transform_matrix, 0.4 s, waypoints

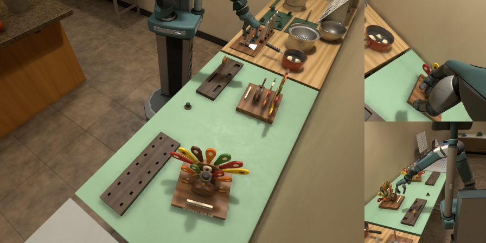R 207 522 258, 2 2 -100, 27 96 2, 24, tips 15 28 124, 21 66 125, 4 66 126. Base. Camera 1332 483 920, -58 -17 -80, -29 96 1
matrix: -0.962 0.273 0.023 0.207 0.274 0.962 0.015 0.522 -0.018 0.021 -1.000 0.258; gripper: 0.024; thumb: 0.015 0.028 0.124; index: 0.021 0.066 0.125; middle: 0.004 0.066 0.126
base: 0.000 0.000 0.000

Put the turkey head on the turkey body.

matrix: -0.949 0.316 -0.013 0.174 0.316 0.949 0.009 0.417 0.015 0.005 -1.000 0.152; thumb: 0.016 0.027 0.124; middle: 0.004 0.067 0.126
base: 0.000 0.000 0.001
